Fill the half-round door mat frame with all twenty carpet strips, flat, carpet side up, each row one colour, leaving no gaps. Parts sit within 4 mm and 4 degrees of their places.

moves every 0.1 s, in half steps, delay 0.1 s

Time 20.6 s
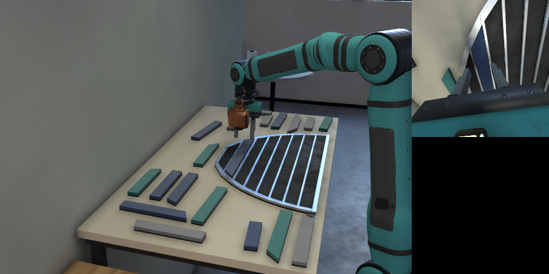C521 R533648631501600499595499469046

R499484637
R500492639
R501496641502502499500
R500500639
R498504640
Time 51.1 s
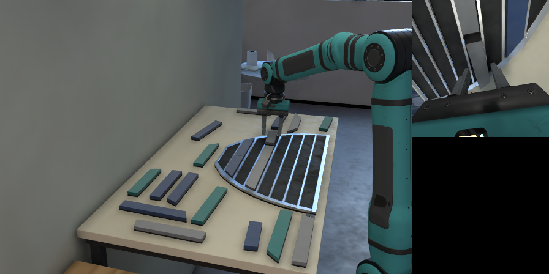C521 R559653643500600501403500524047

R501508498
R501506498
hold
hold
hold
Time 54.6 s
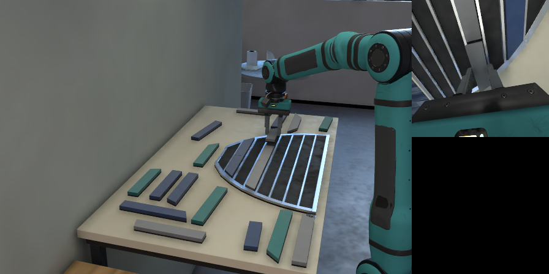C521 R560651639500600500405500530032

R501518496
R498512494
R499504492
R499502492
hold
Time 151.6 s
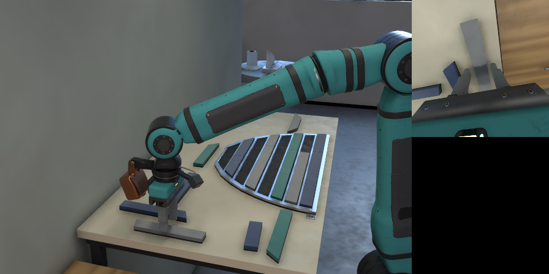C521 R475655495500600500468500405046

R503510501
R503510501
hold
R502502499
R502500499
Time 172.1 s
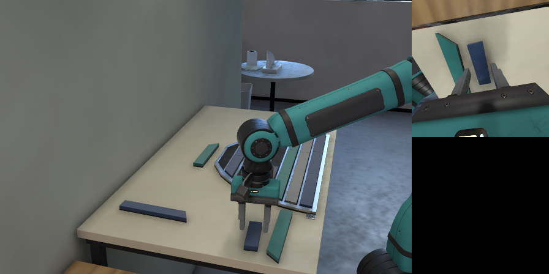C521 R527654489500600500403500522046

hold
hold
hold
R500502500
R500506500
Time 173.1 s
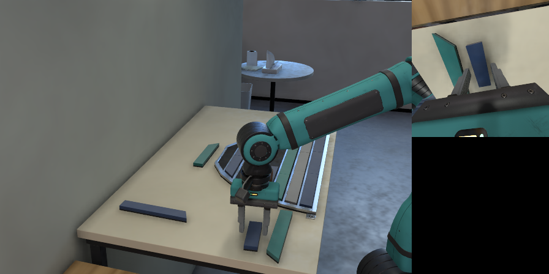C521 R527657489500600500403500522046

R502504500
hold
R502500500500500500460
R502498500500500500460
R502498500500500500460
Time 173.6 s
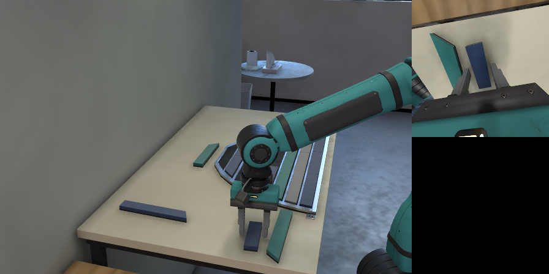C521 R527658489500600500403500522034

R501498498500500500490
R500498498500500500490
R500498500500500500490
hold
hold
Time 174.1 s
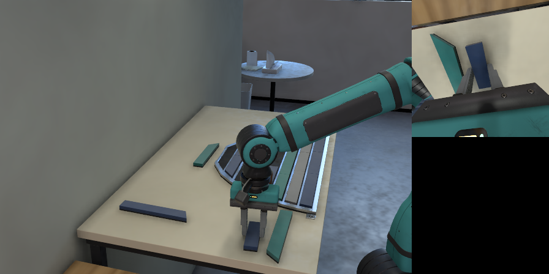C521 R527658489500600500403500522032

hold
hold
hold
R502480500
R502464501
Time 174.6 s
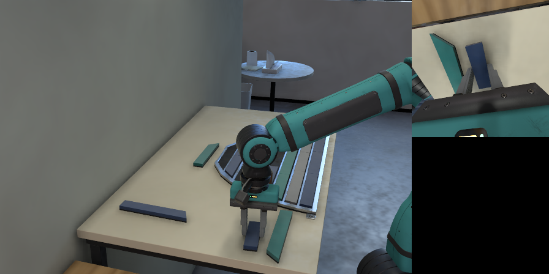C521 R527658489500600500403500522032

R508452517
R513452540
R525460581500502500500
R534470613
R539480635502504500500
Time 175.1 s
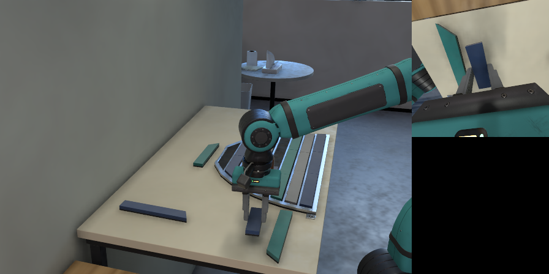C521 R530649498500600499403500523032

R541486640
R542492640504504499500
R543496640504504499500
R541498638
R540498638504504499500
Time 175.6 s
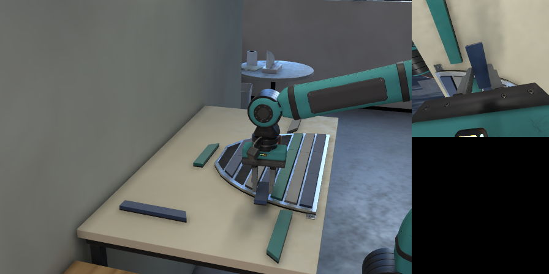C521 R538647529500600499403500525032

R542500642
R544500648502504499500
R546500651502504499500
R545500653
R544502652504504499500
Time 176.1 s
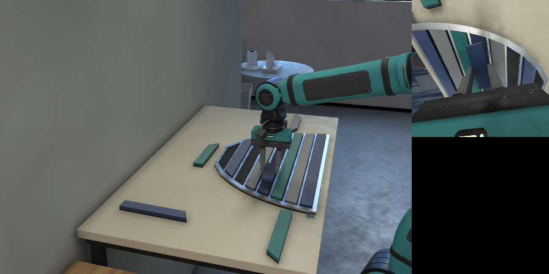C521 R547647561499600498404500528032

R544508648504504499500
R540512634
R535516613502502499500
R527516586502502499500
R517512553
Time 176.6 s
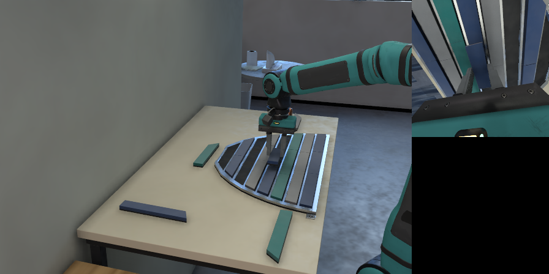C521 R556649590499600499405500530032

R509508529
R504502511
hold
hold
hold
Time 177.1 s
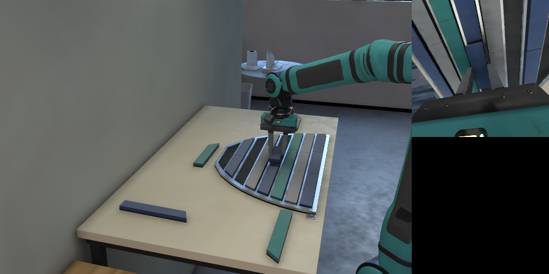C521 R557651596500600500405500531032

hold
hold
hold
hold
hold
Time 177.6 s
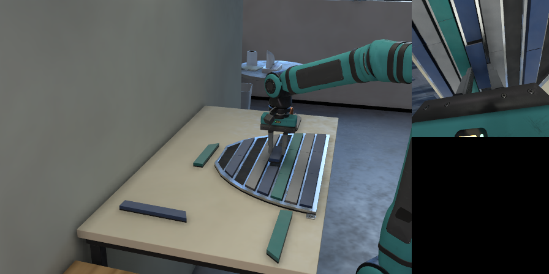C521 R557651596500600500405500531032

R501498496
hold
hold
hold
R499506498
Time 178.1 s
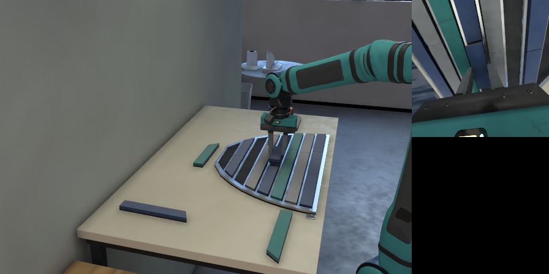C521 R557651596500600500405500531032

R499514498499502498500
R499516496
R501512496
R500504494
R500502494
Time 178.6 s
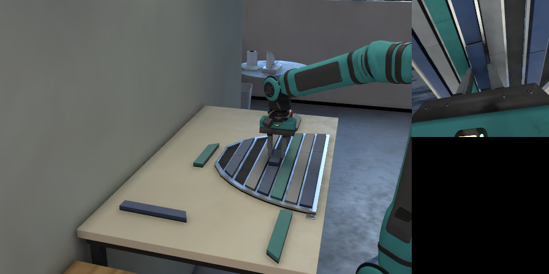C521 R557654595501600499405501532032

R500504494
R501506496
R501508497
R500510500
hold
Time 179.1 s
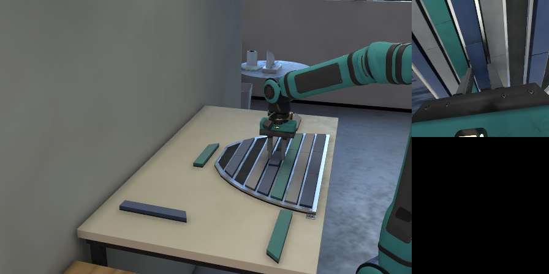C521 R557655595501600499405501532032

hold
R501500497
hold
hold
hold
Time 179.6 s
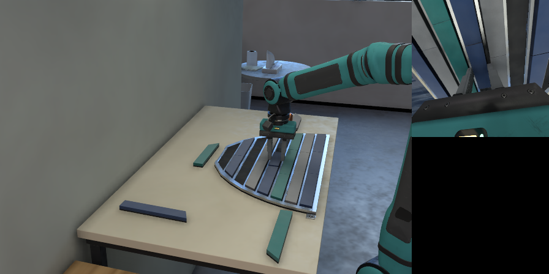C521 R557656595500600500405500532032

hold
R501500497500500500514
R501500497500500500507
hold
hold
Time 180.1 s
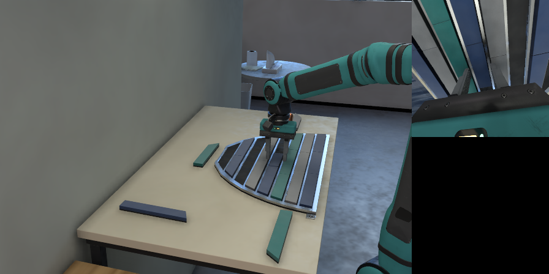C521 R557656595500600500405500532039

R502492499
R502478499
R493464492499496498507
R480456479500488500500
R453458459500476500500
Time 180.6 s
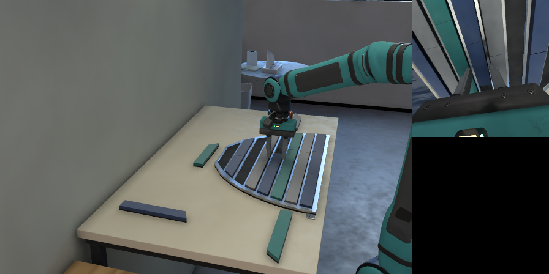C521 R556652594501600500405501531046

R424464437500464500500
R400474419500454500500
R388482408500448500500
R383488404500444502500
R382494403500444502500
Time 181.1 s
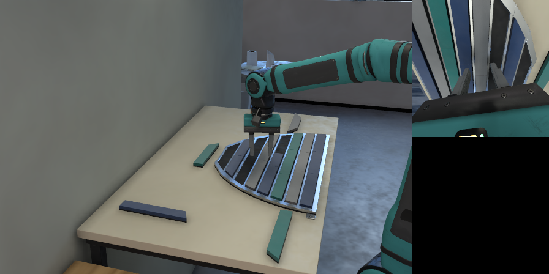C521 R537646579501600500400501500046

R382498403498444502500
R382500403498444502500
R382498402498444502500
R382498402499444502500
R382498403499444502500
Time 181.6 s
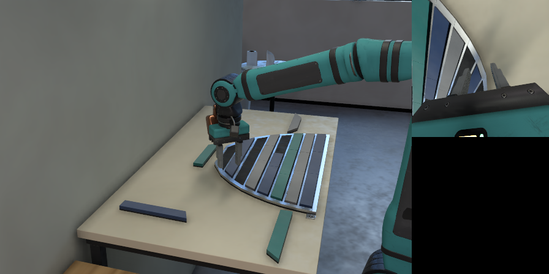C521 R511646558501600501409502458046

R381498404498444504500
R381500405496444502500
R380502403496444502500
R381510405499446501500
R387518406499446501500
